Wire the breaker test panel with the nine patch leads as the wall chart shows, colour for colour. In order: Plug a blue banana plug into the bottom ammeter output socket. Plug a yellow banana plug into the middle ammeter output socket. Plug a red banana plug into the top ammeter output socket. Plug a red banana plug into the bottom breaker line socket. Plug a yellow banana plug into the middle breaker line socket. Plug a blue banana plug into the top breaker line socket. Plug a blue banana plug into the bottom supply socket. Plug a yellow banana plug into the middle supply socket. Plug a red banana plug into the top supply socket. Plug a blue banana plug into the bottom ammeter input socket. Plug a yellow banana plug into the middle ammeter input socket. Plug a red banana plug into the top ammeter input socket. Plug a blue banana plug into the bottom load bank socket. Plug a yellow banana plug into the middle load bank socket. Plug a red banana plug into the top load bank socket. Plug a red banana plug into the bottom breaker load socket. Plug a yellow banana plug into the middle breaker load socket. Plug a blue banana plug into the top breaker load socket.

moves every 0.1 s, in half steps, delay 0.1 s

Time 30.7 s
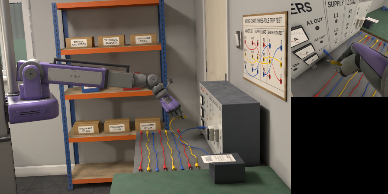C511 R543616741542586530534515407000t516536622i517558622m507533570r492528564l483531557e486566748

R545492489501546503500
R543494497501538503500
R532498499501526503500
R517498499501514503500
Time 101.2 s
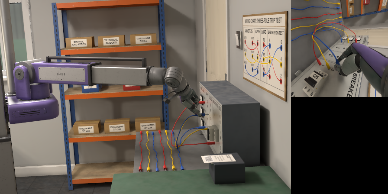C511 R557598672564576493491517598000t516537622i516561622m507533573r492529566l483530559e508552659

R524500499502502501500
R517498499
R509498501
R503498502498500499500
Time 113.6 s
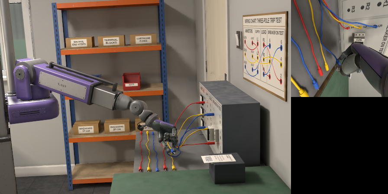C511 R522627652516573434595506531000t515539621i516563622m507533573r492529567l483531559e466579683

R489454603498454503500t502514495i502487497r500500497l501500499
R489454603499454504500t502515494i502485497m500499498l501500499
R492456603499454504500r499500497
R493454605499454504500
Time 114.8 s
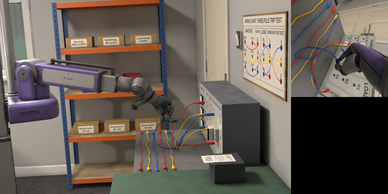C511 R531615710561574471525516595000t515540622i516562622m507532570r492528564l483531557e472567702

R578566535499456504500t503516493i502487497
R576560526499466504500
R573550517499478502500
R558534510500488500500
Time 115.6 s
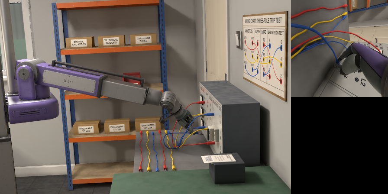C511 R553631717565575487499518598000t516539622i516562622m507532570r492528564l483531557e500580700

Rm500500502r500501500l501500502
Ri501495499l501500503
Rt501508497m500501502r500501501
hold
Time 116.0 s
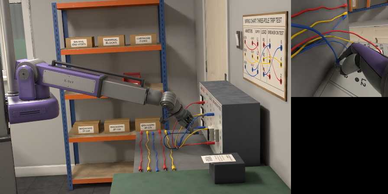C511 R553631717565575487499518598000t516540622i516564622m507532572r492529565l483530558e500580700

hold
hold
R498498499
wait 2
R511496498499500497500
R526496498501498496500
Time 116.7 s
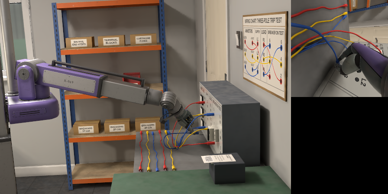C511 R554631716565575487499518598000t516540621i516564622m507533573r492530566l483530559e501580700

R533498498501498496500
R528498497501498496500
R523498498
R516498498
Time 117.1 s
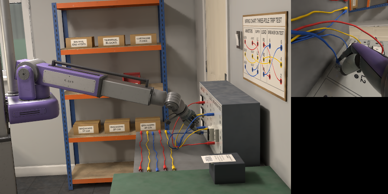C511 R561631716567573488498517598000t516540621i516564622m507533573r492530566l483530559e506581699

R507498500
hold
hold
hold
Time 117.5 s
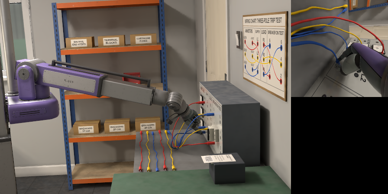C511 R562631716567573488498517598000t516540621i516564622m507533573r492530566l483530559e507581699

R504498498t501510496i501489498r499500499
R509498497t502513494i502485496m500499499r499500498l501501500
R512498496t502515493i502484496m500499498r499500497l501501499
R514498497t502518492i503481495
R516500498t502521490i503478493m500500498
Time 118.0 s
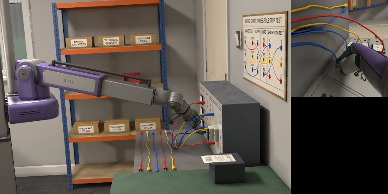C511 R563631716567573488498517598000t516541621i516563622m507532572r492529565l483531558e509581699

R516500498t503523488i504475492l501500500
R515500495t502526486i505472490
R518500495t502528484i506469488m500500499
R520500494i506470488
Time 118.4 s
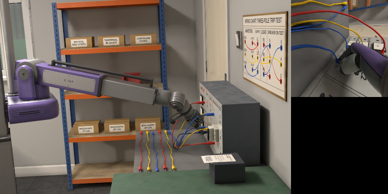C511 R565631716567573489498517598000t518542621i516563622m507533571r492529564l483531557e511581699

R519500496t500527485
R515502495
R512502496499502497500
Rt501525486i506468488
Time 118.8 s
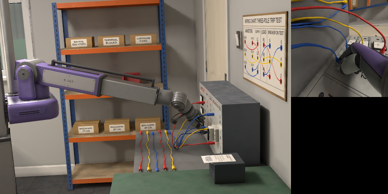C511 R566631716567573489497517598000t519543620i515564622m507533570r492529564l483531557e512581698

hold
hold
R507500497
R498498499
R494500498
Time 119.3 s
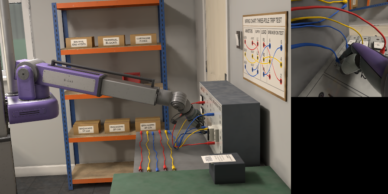C511 R566630716568573489498518598000t519543620i515564622m507533570r492529564l483531557e511581699

R492500497
Rt501523488i505471490r500499498l501500500
Rt502524487i505469489
Rt503526485i506468487
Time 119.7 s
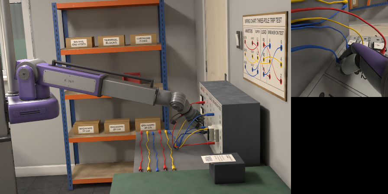C511 R566631716568573488498517598000t517543620i516564622m507533570r492529564l483531557e511581699

R497498498i505468488r500500499
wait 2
Rt501514494i502483496
Rt500499500i499500500r499500500l499500500
Rr499500500l499500500
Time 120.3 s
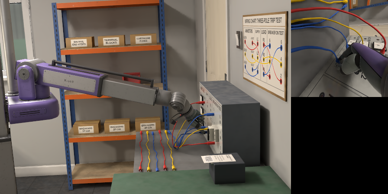C511 R566631716568573488498517598000t517542621i515565623m507533570r492529564l482531556e511581699

Ri500501500r500500499l501500500
R498498499t500500499r501500500l501500500
Rt500499500i501500500
Rt500494500i500504500m500500501r500500501l500500501
Rt499489501i500505500m500502505r499501507l501499505
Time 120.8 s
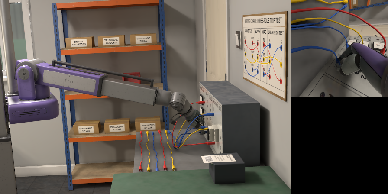C511 R566631715568573488498518598000t517539621i516568623m507533570r493529564l482531556e510581699

Rt499490501m500502510r499500506l500501509
Rt499493501i500501500m500500509r500499506l500501506
R493490500i500498500m499502509r499502507l500501504
R483476501m499502507l500500505
